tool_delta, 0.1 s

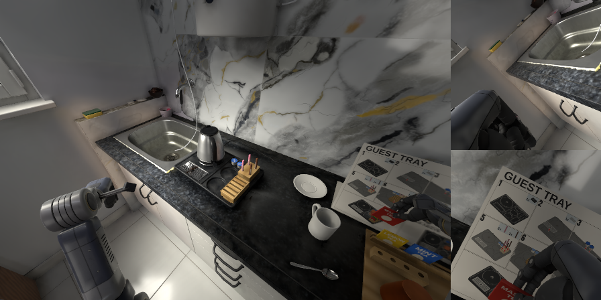R 546 462 279, -4 94 34, 61 -25 76, 1, tips 15 38 124, 24 54 125, 6 54 125, -10 41 57, -22 41 51. L -383 467 335, -12 97 22, 48 25 -84, 0, tips 21 -44 80, 17 -48 125, 6 -44 74, -10 -40 66, -22 -39 60. Base. Camera 1473, 0 60 80, 100 0 0

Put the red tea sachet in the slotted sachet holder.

R556498516493502499499t501512496i499496499m500494497r500501499l500500499 L500500500500500500500t501500500i500500500m500500500r500500500l500500500 B500500500
